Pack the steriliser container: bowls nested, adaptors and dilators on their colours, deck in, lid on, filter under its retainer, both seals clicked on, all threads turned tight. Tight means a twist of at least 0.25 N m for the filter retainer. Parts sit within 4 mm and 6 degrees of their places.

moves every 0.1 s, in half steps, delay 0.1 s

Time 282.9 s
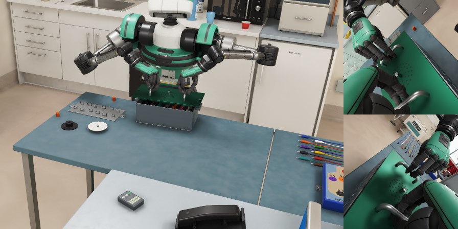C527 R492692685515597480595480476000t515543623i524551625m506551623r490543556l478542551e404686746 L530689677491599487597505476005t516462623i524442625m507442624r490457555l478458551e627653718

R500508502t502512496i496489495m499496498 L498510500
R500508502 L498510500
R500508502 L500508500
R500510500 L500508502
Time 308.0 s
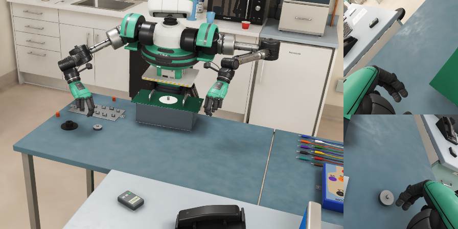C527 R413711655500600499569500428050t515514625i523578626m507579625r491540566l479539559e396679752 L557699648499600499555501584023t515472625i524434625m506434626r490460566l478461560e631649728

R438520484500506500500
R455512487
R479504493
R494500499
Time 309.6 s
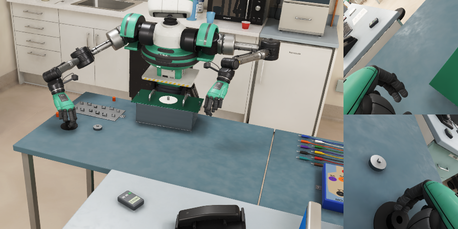C527 R401722652500600499566500425027t515524625i524565626m507566626r491540566l479539559e399680749 L557699648499600499555501584023t515472625i524434625m506434626r490460566l478461560e631649728

Rt500506499i500495499m500498499
R500496502t501515497i499492498m499497498r500500498l500501498
R500478500t501520495i499491498m499495497r500500497l501500497
R502456500t501518495l501500497
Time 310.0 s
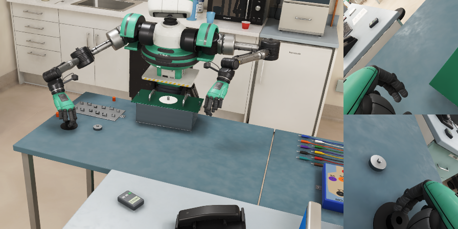C527 R401722652500600499566500425025t515525625i524564626m506565625r491540565l479539558e398680750 L557699648499600499555501584023t515472625i524434625m506434626r490460566l478461560e631649728

R508432501500498500500i498491497m500494497r499500497l501500497e488472500
R519420505500494500500t502516496i498490497m500493497r499500497
R547426513500484500500r500500497l500500498
R574442520500476500500r500501497l500500498
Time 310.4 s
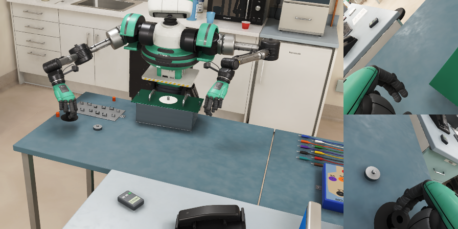C527 R404707653499600499568500427024t515526625i524564626m506565625r490540561l479539555e396675749 L557699648500600499555501584023t515472625i524434625m506434626r490460566l478461560e631649728

R589460524500470500500t502517496l500500498
R595470525500468500500t502519495i498489497m500492498r500501497l500501498
R597474525502468498500t502521494i498488496m500491497
R599476525502468498500t502522493i498487496r500501498l500501499
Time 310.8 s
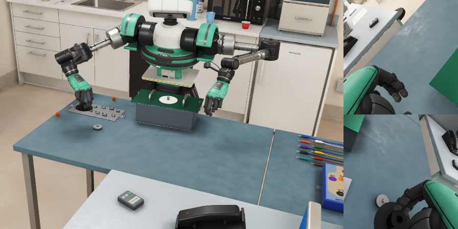C527 R423699658499600499582500443024t515526625i524564626m506565625r490541558l479540552e397675748 L557699648500600499555501584023t515472625i524434625m506434626r490460566l478461560e631649728

R599474525500468498500l500501499
R597474525500468498500r499501499
R597474525500468498500e519496471
R597474525500468500500e523494467
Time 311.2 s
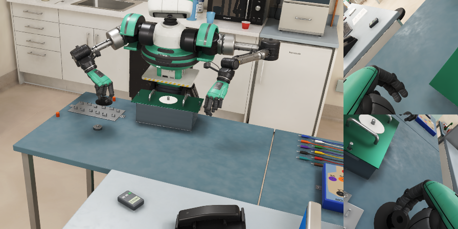C527 R444694663500600499594500465023t515526624i524564626m506565625r490542556l478541551e401676743 L557699648500600499555501584023t515472625i524434625m506434626r490460566l478461560e631649728

R597474525500468500500e528496464
R597474525500468500500e532496460
R597476525500468498500e537496457
R597474525500468498500e543494456
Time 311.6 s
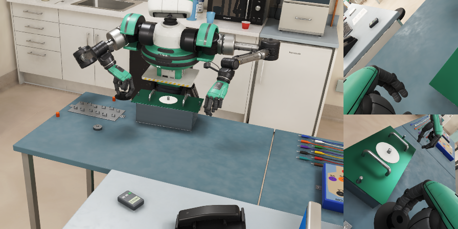C527 R465688669500600499599500488023t515526624i524564626m506565625r490542556l478541551e408675735 L557699648500600499555501584023t515472625i524434625m506434626r490460566l478461560e631649728

R597474525500468500500e547490455
R597474525500468500500
R597474525500468498500t503521494r500501500l500501500
R597474525500468498500
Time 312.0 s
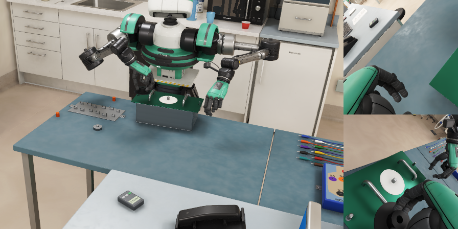C527 R486683674500600499599500512023t515526624i524564626m506565625r490542556l478541551e419673725 L557699648500600499555501584023t515472625i524434625m506434626r490460566l478461560e631649728

R597476527500468500500e557470460
R593484525500470500500e546452465
R572514519500476500500e527466480
R545546513500484498500e517500493
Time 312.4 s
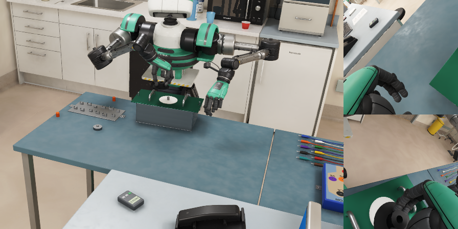C527 R506679679500600499594501534023t515526624i524564626m506565625r490543556l478542551e429665718 L557699648500600499555501584023t515472625i524434625m506434626r490460566l478461560e631649728

R519552505
R504542501
R498522500
hold
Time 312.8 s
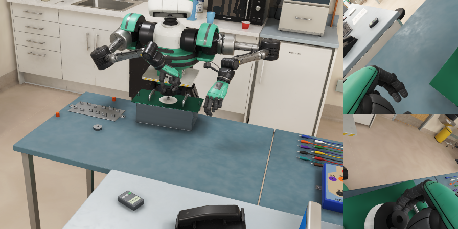C527 R510689680501600499592500539023t515526624i524564626m506565625r490543556l478542551e430669718 L557699648500600499555501584023t515472625i524434625m506434626r490460566l478461560e631649728

R500500502
hold
R500500500
R502502500504498501500
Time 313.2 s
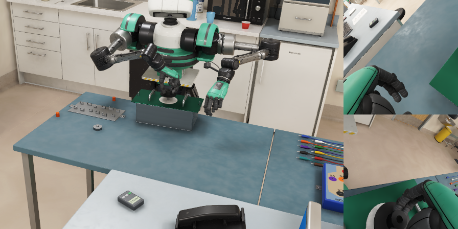C527 R510690680501600499592500539023t515526624i524564626m506565625r490543556l478542551e429669719 L557699648499600499555501584023t515472625i524434625m506434626r490460566l478461560e631649728

R504506501508498501500
R502510500
R502510502
R500510502
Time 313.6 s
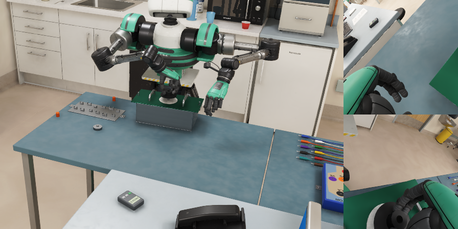C527 R511691680500600503592499539023t515526624i524564626m506565625r490543556l478542551e431670718 L557699648499600499555501584023t515472625i524434625m506434626r490460566l478461560e631649728

R500510502
R500512500
R500512500
R500512500
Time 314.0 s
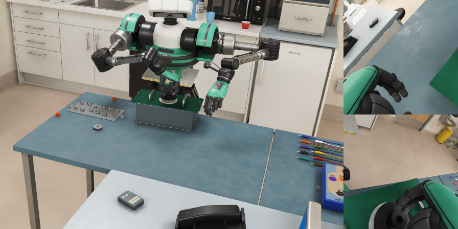C527 R511694681500600503592499540023t515526624i524564626m506565625r490543556l478542551e431671719 L557699648499600499555501584023t515472625i524434625m506434626r490460566l478461560e631649728

R500508500
R500504500
hold
R500500500
hold
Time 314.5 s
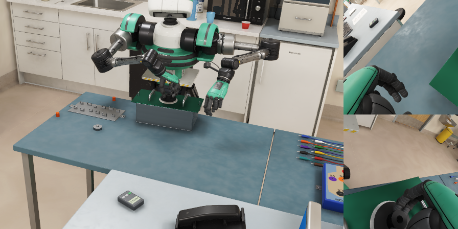C527 R511695681500600503592499540023t515526624i524564626m506565625r490543556l478542551e431672719 L557699648499600499555501584023t515472625i524434625m506434626r490460566l478461560e631649728

hold
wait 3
R500500500500528500500
R500502500500558500500
R498502500500578500500
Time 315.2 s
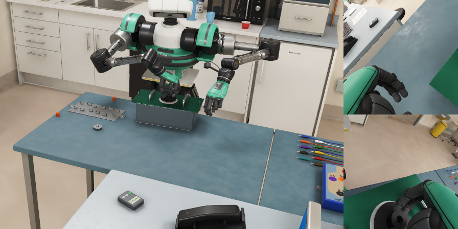C527 R511695680501600503598499520023t515526624i524564626m506565625r490543556l478542551e426673721 L557699648499600499555501584023t515472625i524434625m506434626r490460566l478461560e631649728

R498502500500590500500
R500502500500596500500t504521494i497487496m499490496
R500502500500596500500
R498502500500596500500
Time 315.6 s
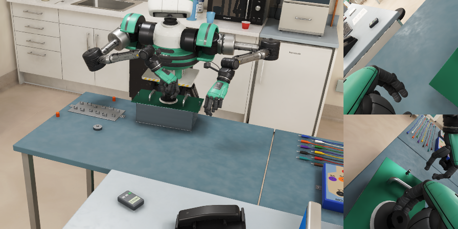C527 R511695680502600502589499454023t515526624i524564626m506565625r490543556l478542551e417673726 L557699648499600499555501584023t515472625i524434625m506434626r490460566l478461560e631649728

R498502500500596500500
R500502500500596502500
R500502500500596502500
R498502500500586502500
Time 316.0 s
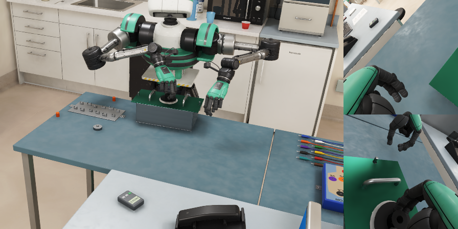C527 R511695680503600500538499408023t515526624i523564626m505564625r490543556l478542551e420671724 L557699648499600499555501584023t515472625i524434625m506434626r490460566l478461560e632649728

R498502500500570502500
R500502500500542502500
hold
hold
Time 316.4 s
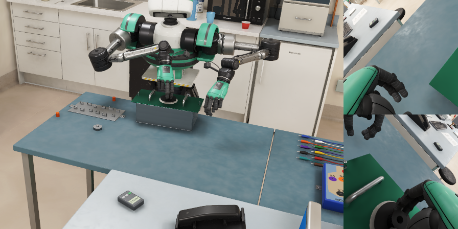C527 R511695680503600498506498400023t515526625i523564626m505564625r490543556l478542551e427671720 L557699648499600499555501584023t515472625i524434625m506434626r490460566l478461560e631649728

hold
Rt502516496i499490497m501493497
Rt501506499i500497499m500498499
Rt500499500i500501500m500501500
Rt500499500i499501500
Rt500499500i499502500m500502500
R500500500t500498500i500502500m500502500
R500500500500500500500t500495500i500507500m500506500r500499501l500499501
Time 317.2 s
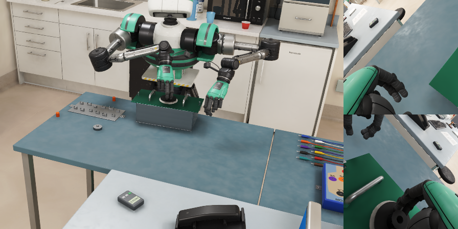C527 R511695680502600498506498400028t515523625i523567626m506567625r490543556l478542551e427671720 L557699648499600499555501584023t515472625i524434625m506434626r490460566l478461560e631649728

Rt500490499i500512499m500511500r500500503l500500503
Rt500487499i500515499m500515500r500500504l500499504
Rt500485500i500516500m500517500r500499503l501498506
Rt500484500i500516500m500517500r500497504
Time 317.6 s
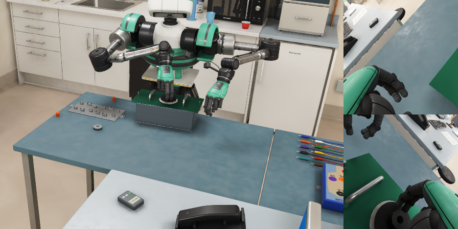C527 R511695680502600498506498400054t515512624i523581625m506581625r490542560l478541555e427671720 L557699648499600499555501584023t515472625i524434625m506434626r490460566l478461560e631649728

Rt500483500i500516500m500517500r500498504l501500502
Rt500485499i500515499m500515500r500499505l501500502
Rr500500502
Rr500500502
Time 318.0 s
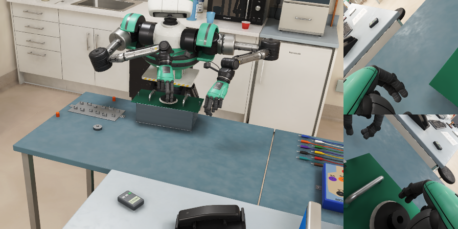C527 R511695680502600498506498400096t515491624i524602625m506602625r490540565l479540559e427671720 L557699648499600499555501584023t515472625i524434625m506434626r490460566l478461560e631649728

hold
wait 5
R500496500
R500492500
hold
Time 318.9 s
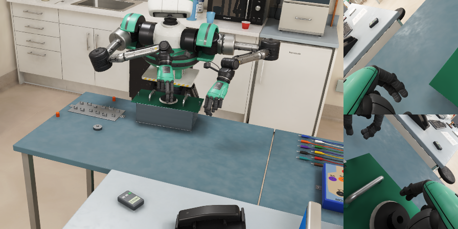C527 R511695680502600498506498400096t515489623i524604625m506604625r490540566l479540559e427671720 L557699648499600499555501584023t515472625i524434625m506434626r490460566l478461560e631649728

hold
hold
R500500502500498500500
R498500502498490498500
R498498502498482498500e476498510
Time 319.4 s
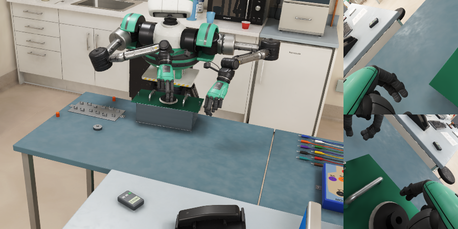C527 R511694680503600498507498400096t515489623i524604625m506604625r490540566l479540559e426671721 L557699648499600499555501584023t515472625i524434625m506434626r490460566l478461560e631649728

R498498500497472495500
R500500500495462493500
R498500502493454493500
R498498500493450493500
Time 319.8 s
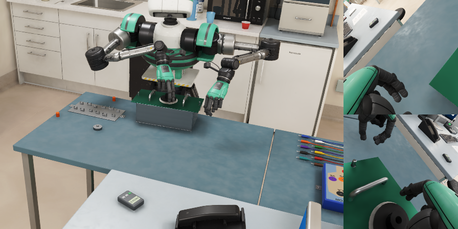C527 R511694680507600497530495405096t515489623i524604625m506604625r490540566l479540559e419672725 L557699648499600499555501584023t515472625i524434625m506434626r490460566l478461560e631649728

R500498502493444491500
R502498502492440489500
R502496500492436489500
R504496501492434489500
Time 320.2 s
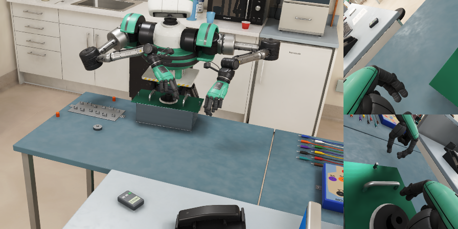C527 R511694681515599495566487426096t515489623i524604625m506604625r490540566l479540559e412675731 L557699648499600499555501584023t515472625i524434625m506434626r490460566l478461560e631649728

R506494501492434489500
R506496501491436491500
R506494501491438491500
R508494503491438491500
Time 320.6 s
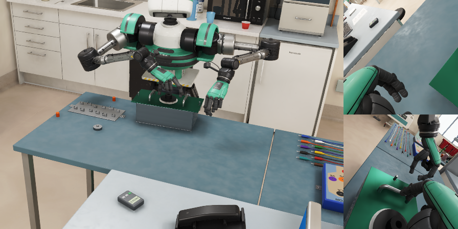C527 R513693681523597498591478466096t515489623i524604625m506604625r490540566l479540559e413677731 L557699648499600499555501584023t515472625i524434625m506434626r490460566l478461560e631649728

R508494501493444491500
R508496501493450491500
R508496503495456493500
R508494503495464495500
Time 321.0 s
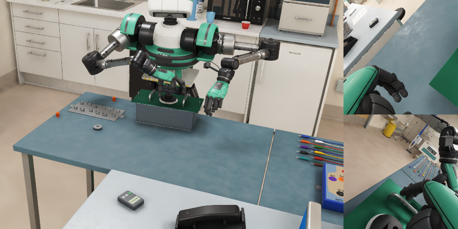C527 R515692681529596504595471505096t515489623i523604625m506604625r490540566l479540559e420680727 L557699648500600499555501584023t515472625i524434625m506434626r490460566l478461560e631649728

R510494502496476497500e521492483
R508496501498486498500
R504496503500492500500
hold
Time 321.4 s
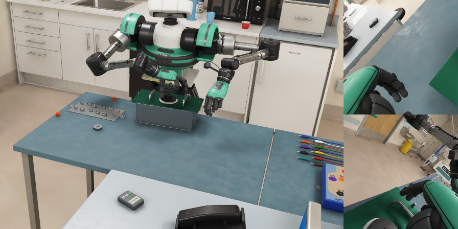C527 R516691682530595507593469521096t515489623i523604625m506604625r490540566l479540559e423679725 L557699648499600499555501584023t515472625i524434625m506434626r490460566l478461560e631649728

hold
R500500500
R500502500
R500506500498502500500
R500510502
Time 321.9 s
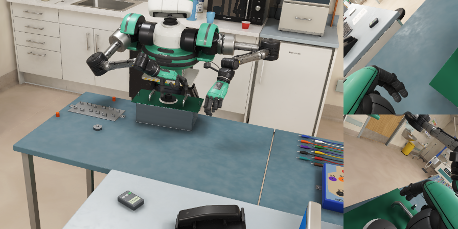C527 R516691682530595507593469522096t515489623i523604625m506604625r490540566l479540559e423679725 L557699648499600499555501584023t515472625i524434625m506434626r490460566l478461560e631649728

R500512514
R502512527
R511514536
R522512540t503502501
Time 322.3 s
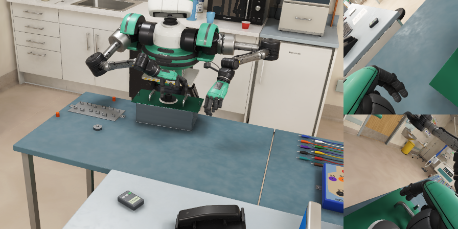C527 R517692685529595506593470522096t513487623i523604625m506604625r490540566l479540559e422680726 L557698649499600499555501584023t515472625i524434625m506434626r490460566l478461560e631649728

R536510532t503504501
R546510517t503506502
R548510501t501508503
R547512485t499509503
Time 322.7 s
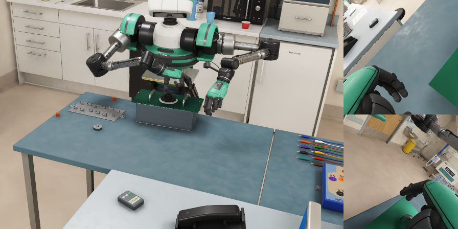C527 R524692691528596506593471522096t519485622i523604625m506604625r490540566l479540559e425680724 L557698649500600499555501584023t515472625i524434625m506434626r490460566l478461560e631649728

R539510470t496510503
R527510458t494509502
R510512451t493507502
R494512450t492505501
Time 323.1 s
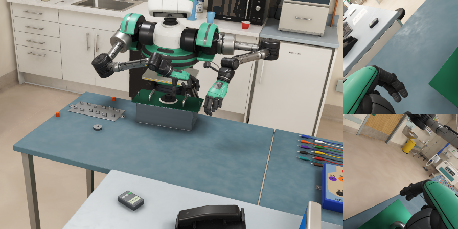C527 R531692685528596506593471521096t520492624i523604625m506604625r490540566l479540559e433679720 L557698649500600499555501584023t515472625i524434625m506434626r490460566l478461560e631649728

R478512456t491502500
R465512466t492498499
R454512481t494496498
R450512496t496494498
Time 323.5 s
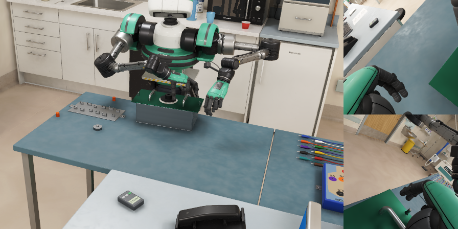C527 R526692677529596506593471522092t514497626i523604625m506604625r490540566l479540559e432678720 L557698649499600499555501584023t515472625i524434625m506434626r490460566l478461560e632649728

R453512513t497492498
R462512526t499490497
R474512538t501489497
R489510545t503489497
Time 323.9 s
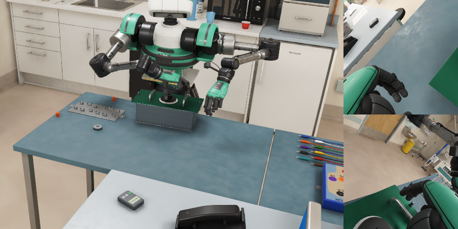C527 R518693681529595505593470522094t509495624i523604625m506604625r490540566l479540559e425681725 L557698649499600499555501584023t515472625i524434625m506434626r490460566l478461560e632649728

R505510545t506490497
R520510542t508491498
R534510532t511494499
R544510519t512497500
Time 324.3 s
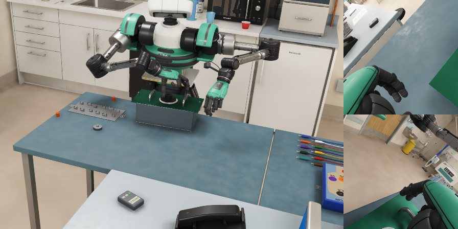C527 R520693689529596505593471522096t508485621i523604625m506604625r490540566l479540559e423682726 L557699648499600499555501584023t515472625i524434625m506434626r490460566l478461560e631649728

R546510501t511502501
R545508487t509506503
R537508471t505510504
R526508460501502496500t502512505
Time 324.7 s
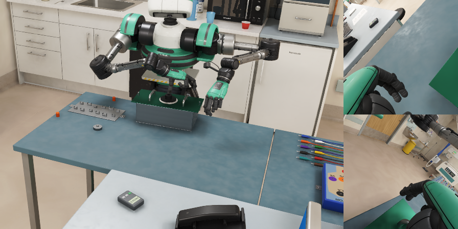C527 R529693689529596506593471522096t521479619i523604625m506604625r490540566l479540559e431682723 L557698648500600499555501584023t515472625i524434625m506434626r490460566l478461560e631649728

R509512453t498513505
R494512450t491513505
R474512456t490511503
R461514464t485506501
